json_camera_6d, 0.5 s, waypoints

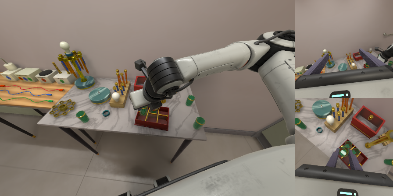R -16 36 445, -20 32 93, 90 -32 30, 38. L -330 -112 104, 27 -49 83, 96 21 -19, 128. Base. Head -17 46. Camera 476, 0 -70 -72
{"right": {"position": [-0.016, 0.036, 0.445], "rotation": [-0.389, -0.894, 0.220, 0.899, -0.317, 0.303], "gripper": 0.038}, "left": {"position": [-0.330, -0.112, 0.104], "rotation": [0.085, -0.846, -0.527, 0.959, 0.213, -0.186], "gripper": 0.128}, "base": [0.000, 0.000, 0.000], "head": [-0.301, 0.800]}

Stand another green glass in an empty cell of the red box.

{"right": {"position": [-0.027, 0.049, 0.457], "rotation": [-0.391, -0.895, 0.216, 0.896, -0.316, 0.311], "gripper": 0.032}, "left": {"position": [-0.330, -0.112, 0.104], "rotation": [0.085, -0.845, -0.528, 0.959, 0.214, -0.187], "gripper": 0.128}, "base": [0.000, 0.000, 0.000], "head": [-0.300, 0.799]}
